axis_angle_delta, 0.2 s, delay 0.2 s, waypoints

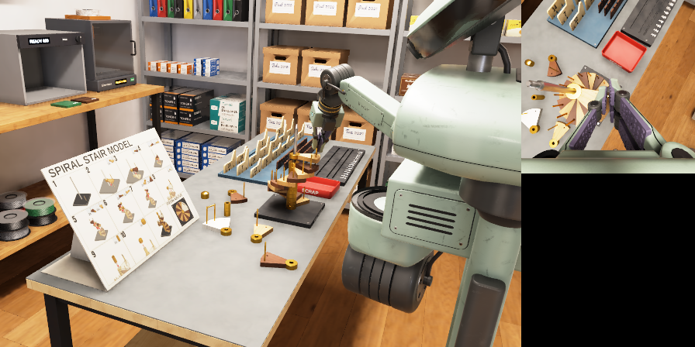R 585 -630 229, 30 -40 -87, -80 -60 -1, 3. Base. Camera 127 628 604, 43 -84 -34, -88 -47 4

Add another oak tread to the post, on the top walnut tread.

position: 0.0 0.0 -1.2; rotation: -0.11 0.14 0.98 0.6; gripper: 0.9
base: 0.0 0.1 0.0
